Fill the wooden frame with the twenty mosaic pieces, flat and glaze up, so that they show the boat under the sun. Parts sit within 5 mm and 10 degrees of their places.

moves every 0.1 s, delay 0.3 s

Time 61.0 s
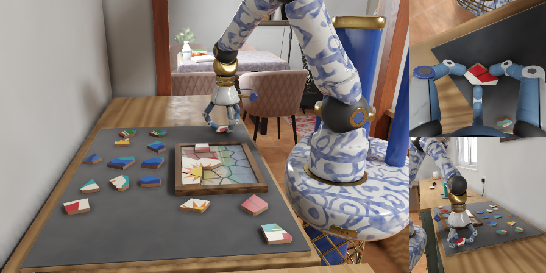C522 R516602511501600500430500429046t500469632i527516632m473516633e546495450

hold
Rt500503500i496498500m504497500
Rt500505500i496497500m505498500
Rt500505500i500499500m501500500
Rt500501499i499499499m502499499
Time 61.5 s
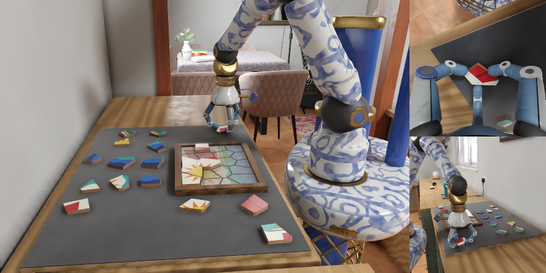C522 R516602511501600500430500429038t500472633i523514633m477513633e546495450

Rt500502498i495498497m504497497
Rt500504497i492496496m508495495
R500497500t500505497
R500491500
R499486498500499500500
R498482495500497500500
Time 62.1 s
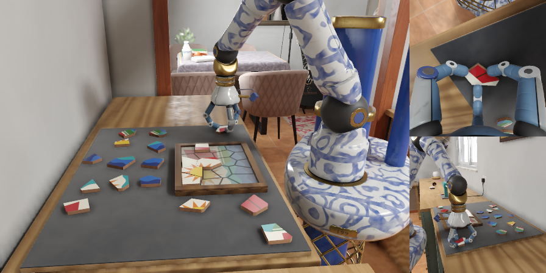C522 R516601511501600500430500429037t500473632i523513632m477513632e546494450

R493483486500490500500
R487488473499480500500e517493491
R480494458499471500500
R475498447500464500500
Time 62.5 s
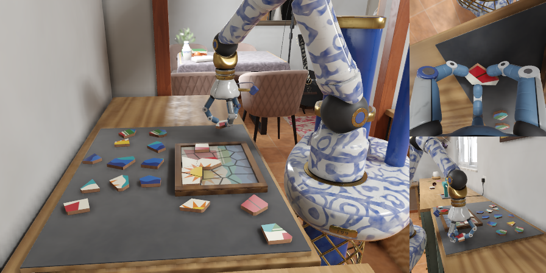C522 R515595508500600500435500424037t500473632i523512632m477513632e552492448

R473499442500460500500
R472500440500458500500i492498497m507495497
R472501441499458500500
R473502442499459500500
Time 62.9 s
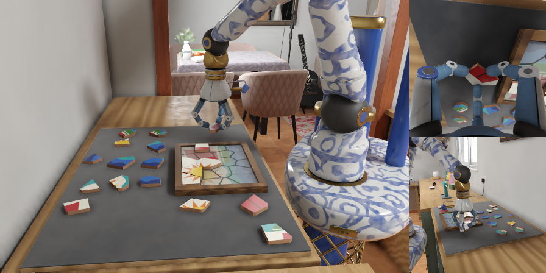C522 R505593487501600500479500402037t500473632i523512632m477513632e560489444

R476503448499464500500e493505485
R480504457499470501500
R486504470499479501500
R492503484499489500500
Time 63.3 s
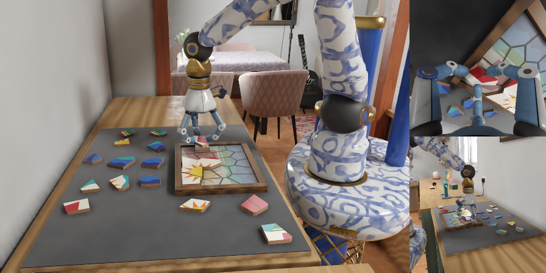C522 R494594464501600501537500407036t500474632i522513632m477513633e559490439

R496501493499495500500
R499501498
hold
hold
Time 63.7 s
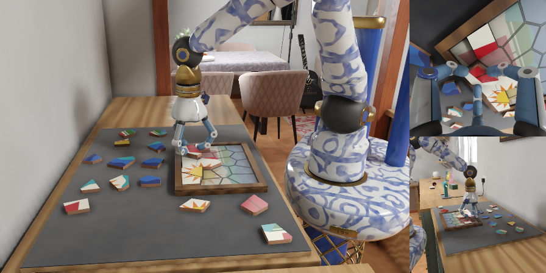C522 R490595455501600501556500417036t500474632i522513632m477513633e558491437

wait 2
R500500501499500501500i493498496m509495495
R500500501496501502500
R501501501495501502500
R501503501497500502500
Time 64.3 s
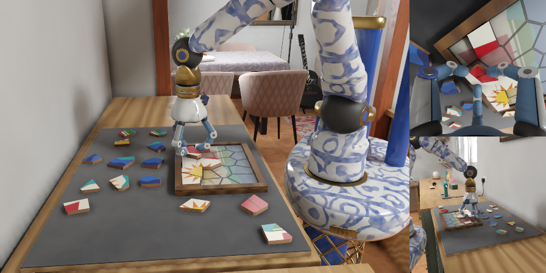C522 R490595455500600500556500417036t500474632i522513632m477513633e557491437

R500505500498500501500
R500505500
R500504500
hold
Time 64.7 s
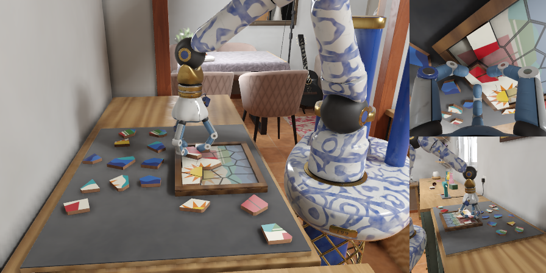C522 R490596455497600495556497417037t500474632i522513632m477513633e558491439

hold
hold
R500500500t500502499i496499498m505497497
Rt500501500i499500500m501500500
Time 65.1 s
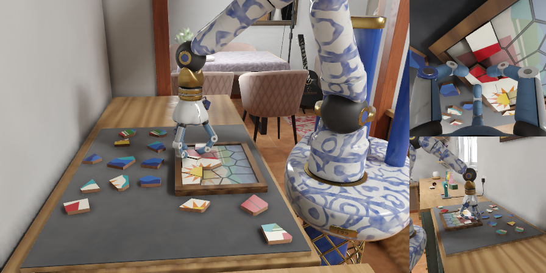C522 R490598455497600494556496417037t500474632i522513632m477513633e557491439

Rt500499500i501500500m499500500
Rt500498500i502501500m498501500
Rt500497500i503502500m497502500
Rt500496500i503502500m497502500
Rt500494503i506504504m493505504
Rm493505505
Ri505502503m492505505
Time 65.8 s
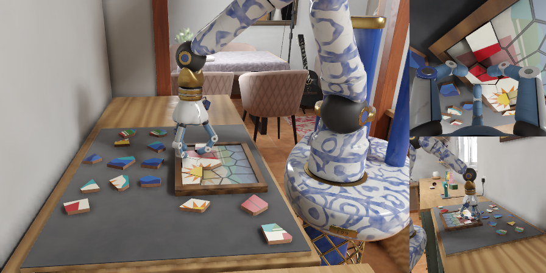C522 R490598455497600494556496417041t500471632i524514632m475514633e557491439

Rm492505505
hold
R500500499m492505504
R500499499i500500501m492505504
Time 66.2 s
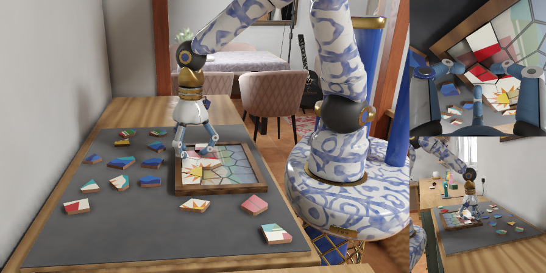C522 R490597455497600494556496417051t500466635i530517636m472516635e557491439

R500496499
R499493499501501500500t500499501
R497489497501503500500m499500500
R491489491500510500500m504498498
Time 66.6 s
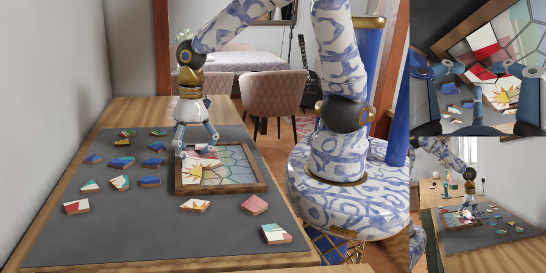C522 R490596455497600494556496417056t500466635i531517636m466520638e558491439

R482492481499522500500m505497498
R473496472499534499500
R466499464498543499500e479519465
R462501460498548500500m501499499e477524459
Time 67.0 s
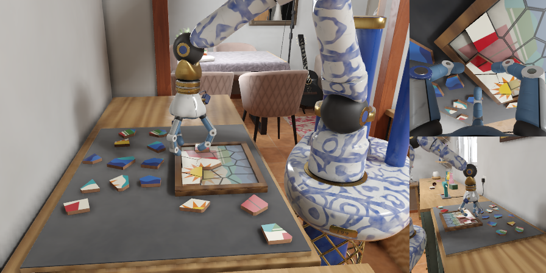C522 R486592451496600494541496409056t500465636i531517637m467519638e558491437

R461500458498550500500
R460500458498551499500
R460501458498551499500
R460501458498551499500
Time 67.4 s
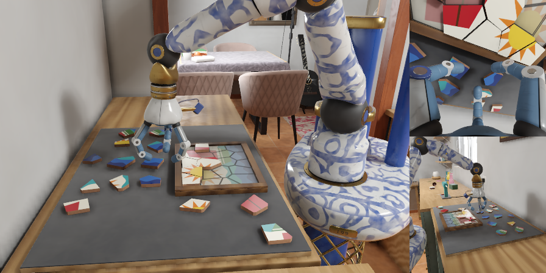C522 R470592435495600496474495404054t500465636i530517637m469518637e548501421

R460501459498550499500
R460502459498550498500e466547487
R460504460498549498500e462550498
R464507464498544499500e461548508
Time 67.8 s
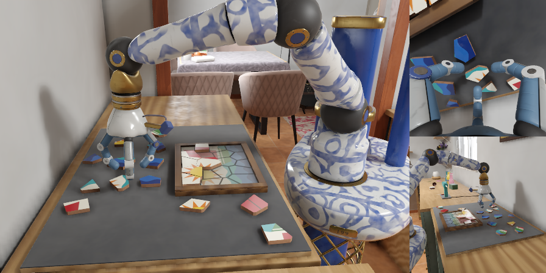C522 R453592417496600499415496448054t500465636i530517637m469518636e536518410

R470511471498536499500
R479511479498526499500
R487509489498516500500
R494505496498507501500
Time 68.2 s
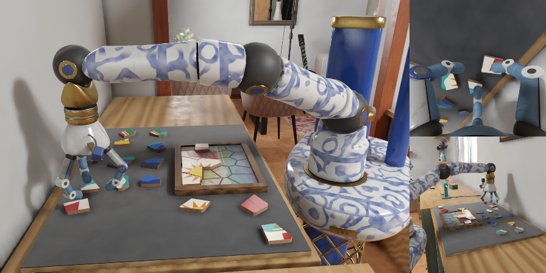C522 R440594403500600500400500503054t500465636i530517637m469518636e523534410

R497502499
hold
hold
R500499500
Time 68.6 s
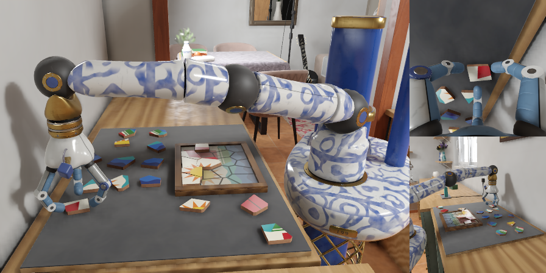C522 R436597398500600499403500523054t500465636i530517637m469518636e514545417

R500499500500500500500
hold
hold
hold
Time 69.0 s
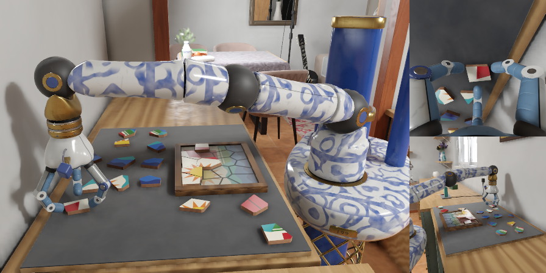C522 R435597398500600499403500523054t500465636i530517637m469518636e514545417

R500501500
R500502501
R501504501
R501504501
R500504501501501500500
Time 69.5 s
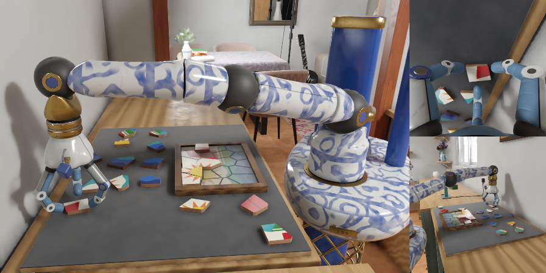C522 R435598399500600499403500523054t500465636i530517637m469518636e514545417

R500504501
R500504500
R500504500
R500504500
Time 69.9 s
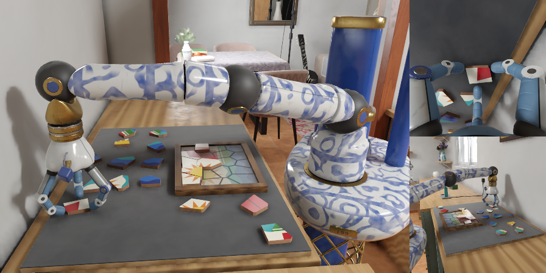C522 R435599399500600499403500524054t500465636i530517637m469518636e515545416

hold
hold
Rt500501499i499499498m502499498
Rt500504496i496498496m505498496
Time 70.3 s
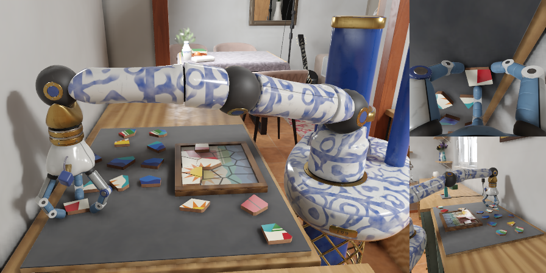C522 R435601399500600500403500524054t500465636i530517637m469518636e515546415

hold
Rt500504498i496498498m504498498
Ri497498499m503498499
Rt500499503i500500499m501499500
Rt500500501i497498498m504497498
Rt500503500i494497497m507496497
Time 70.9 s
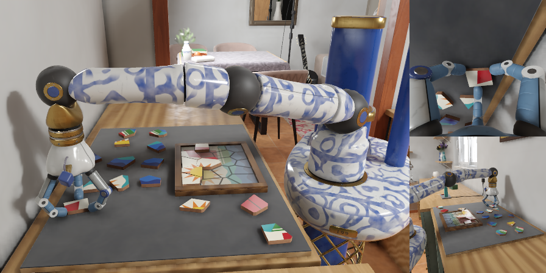C522 R436601399500600500403500524046t500469633i527516633m474516633e515546415

R500499500t500505498i493496497m507496496
R500495500t500503499i496498499m504498498
R500491500i499499500m503498499
R502485503500498500500i498499499
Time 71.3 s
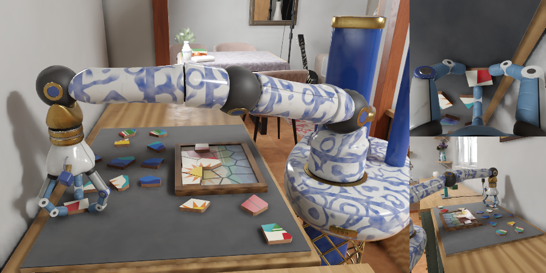C522 R435601399500600500403500524044t500468635i526515632m475515632e515546415

R505482507500496500500t500504499i497498499m504497498
R514484518500491500500t500506496i495496498m506495498
R524490529500485499500i494496497m507495497
R534495542500478499500t500506496e536458483
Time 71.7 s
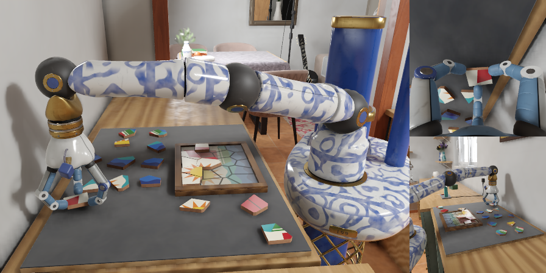C522 R436596400500600499402500521043t500469634i525515632m475515632e516542415

R542498553501472499500e537456490
R547499558501470500500i494495497m507494496e536455500
R548499559501469499500e532458510
R548499560501468499500e527462518
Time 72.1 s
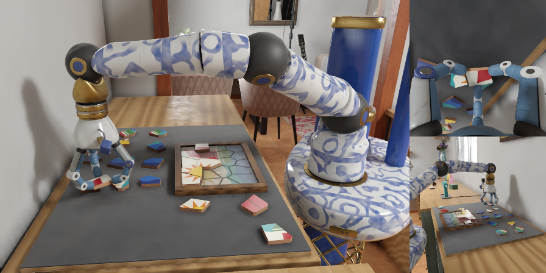C522 R447593414500600498400500497043t500470633i525515633m475515633e526529410

R547498560501469499500
R547499558501469499500
R546501557501470498500
R540502550501474499500
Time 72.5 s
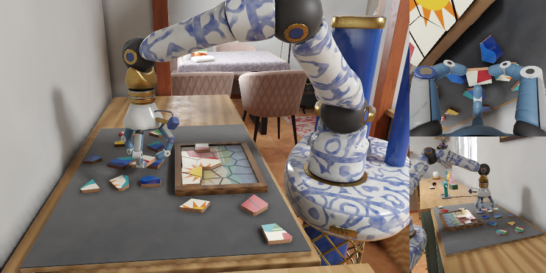C522 R470593442500600497415498448043t500470632i525515633m475514633e543507416

R531503540501479499500e513485522
R521503527502485499500e507492512
R511503515501492499500e502497505
R504501507e500499502
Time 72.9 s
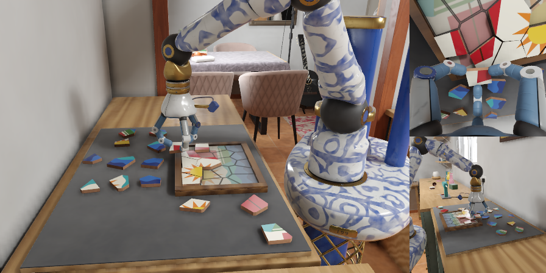C522 R487594462500600497440498420043t500469632i525515633m475514633e551496430

R501500502501500499500
R500500500
hold
Ri495495498m508495496
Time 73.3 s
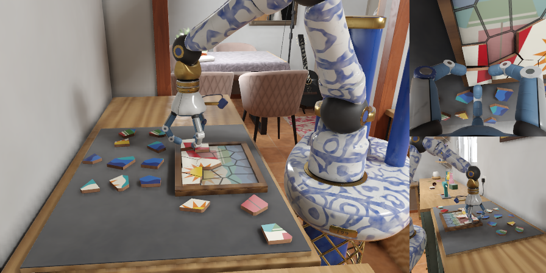C522 R490595466501600498446499416043t500469632i525515633m475514633e552495431

hold
hold
R500499500
R500498500
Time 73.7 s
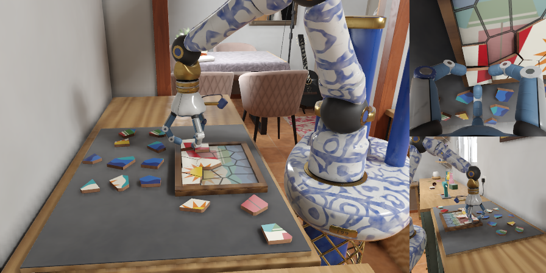C522 R490595466502600498446500416043t500470632i525514633m475515633e551495431

R500497500499499501500
R501497500495498504500
R501499501492498506500
R501500501493498505500
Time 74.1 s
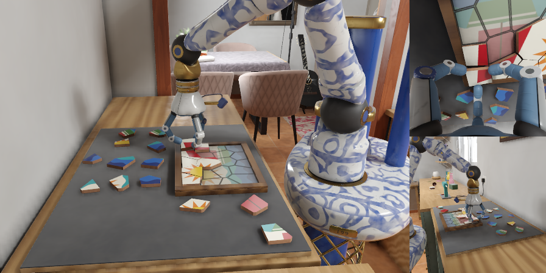C522 R490595466501600498446499416043t500470632i525514633m475515633e552495431

R500501500496499503500
R500502499
R500504500
R500505500
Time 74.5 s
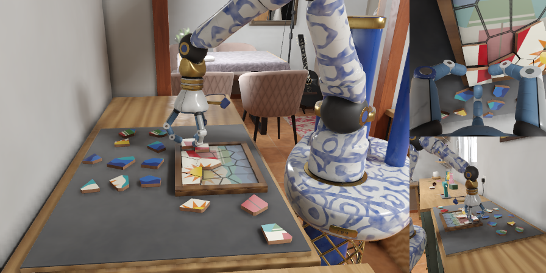C522 R490595466495599489449488415043t500470632i525514633m475515633e554493437

R500504500
R500502500
hold
hold
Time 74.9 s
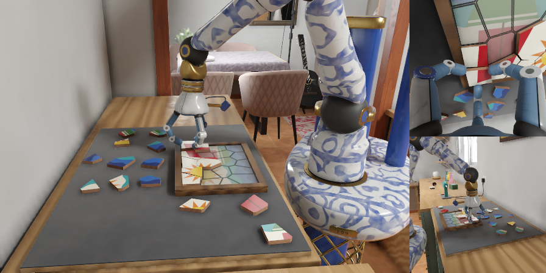C522 R490596466494599489449487415043t500470632i525514633m475515633e553493437

R500499500t500505498i495495497m506494496
R500498500t500502499i498498499m503497498
R500497500t500500501i501500500m500501500
R500496500t500499500i501501500m499501500
R500495500t500498502i502501500m498501500
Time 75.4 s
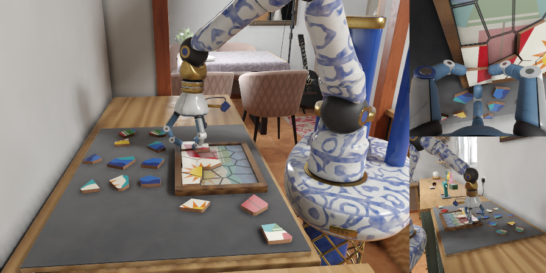C522 R490596466494599489449487415043t500469632i525514633m475514633e553493437

R500493498t500498503i503502501m496502501
R501492489t500499501i503502502m496502502
R502492479501502499500t500499500
R503495463501504498500i501501501
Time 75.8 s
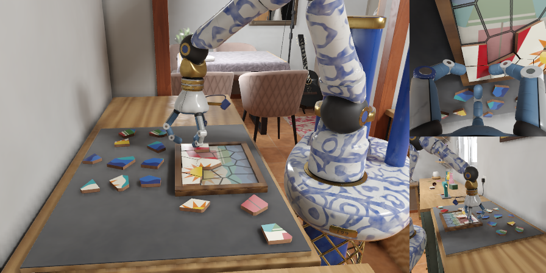C522 R490594466494599489449487415047t500467634i527515633m474516633e555492437

R503498449502505498500t500499500
R504499440502506498500e516501478
R505500438502506498500
R505500437502506498500
